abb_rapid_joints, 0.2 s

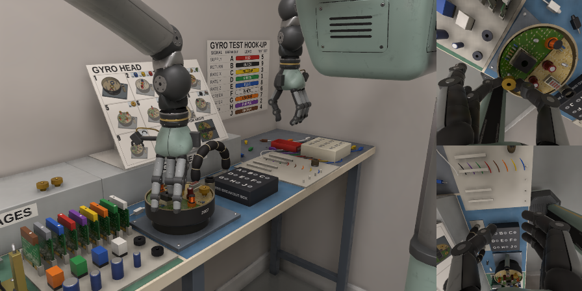R joints 114 65 -129 131 -71 -3 -26, 378 -320 203, -1 -1 -100, -100 4 1, 44, tips 0 -32 145, 23 30 147, 0 30 147, -23 30 147. L joints 91 32 -118 120 -64 -12 -69, 392 139 115, -1 -1 -100, 46 -89 1, 19, tips 0 19 144, 23 -79 145, 0 -18 146, -23 -78 145. Torso joints 845. Base. Camera -134 651 427, 60 -75 -28, -78 -63 0
T_ROB_R: MoveAbsJ [113.9,65.3,-128.9,130.8,-71.2,-3.5,-26.2], vmax, fine, tool0;
T_ROB_R: g_MoveTo 44.0;
T_ROB_R: Set_thumb [0.0,-31.8,145.1];
T_ROB_R: Set_index [23.0,30.1,146.6];
T_ROB_R: Set_middle [0.0,29.8,146.8];
T_ROB_R: Set_ring [-23.0,30.2,146.6];
T_ROB_L: MoveAbsJ [90.6,32.3,-118.3,119.6,-64.2,-12.4,-68.8], vmax, fine, tool0;
T_ROB_L: g_MoveTo 19.3;
T_ROB_L: Set_thumb [0.0,18.9,144.4];
T_ROB_L: Set_index [23.0,-79.3,145.1];
T_ROB_L: Set_middle [0.0,-18.1,146.1];
T_ROB_L: Set_ring [-23.0,-78.0,144.9];
Set_torso [844.6];
Set_base [0.0,0.0,0.0];

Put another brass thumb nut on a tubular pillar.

T_ROB_R: g_MoveTo 43.6;
T_ROB_R: Set_thumb [0.0,-31.2,144.9];
T_ROB_R: Set_index [23.0,30.1,146.7];
T_ROB_R: Set_middle [0.0,30.7,146.8];
T_ROB_L: MoveAbsJ [90.6,32.3,-118.3,119.6,-64.2,-12.4,-68.7], vmax, fine, tool0;
T_ROB_L: g_MoveTo 4.4;
T_ROB_L: Set_thumb [0.0,11.3,141.7];
T_ROB_L: Set_index [23.0,-79.2,145.1];
T_ROB_L: Set_middle [0.0,-5.4,142.1];
T_ROB_L: Set_ring [-23.0,-77.7,145.1];
Set_base [-0.2,0.1,0.0];
